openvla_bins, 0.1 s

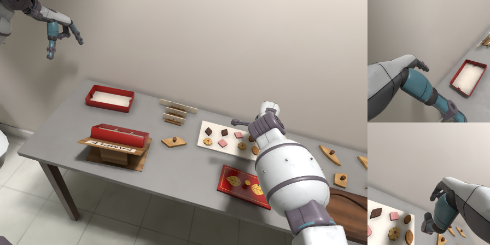R 316 6 924, 17 41 90, 46 -84 30, 25, tips 24 27 133, 25 90 135, 9 54 93. L -491 -317 954, -15 68 72, -52 57 -64, 106, tips 69 40 133, 33 -129 154, 8 -44 91. Base. Camera 802, 14 -68 -72

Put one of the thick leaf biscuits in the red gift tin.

130 139 128 120 128 145 53 128 128 128 128 128 128 128 128 128 128 128 128 128 128 128 227 128 128 128 128 128 128 128 128 128 128 128 128
